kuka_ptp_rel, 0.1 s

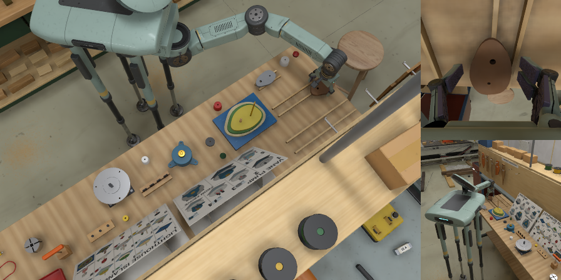R joints -30 104 91 63 85 94 99, 886 4 49, 9 10 -99, -74 67 0, 92. Torso joints 606. Base. Camera 497 -793 1412, -4 31 -95, 99 17 1

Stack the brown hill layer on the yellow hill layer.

PTP_REL {A1 -0.07, A2 -0.31, A3 0.22, A4 0.29, A5 0.16, A6 -0.36, A7 -0.20}
